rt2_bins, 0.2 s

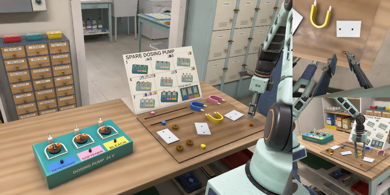R 389 -357 80, 0 2 -100, 47 -88 -1, 34. Base. Camera -208 512 635, 78 -43 -46, -47 -88 3

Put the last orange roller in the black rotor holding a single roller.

0 126 118 116 128 127 123 193 128 128 128
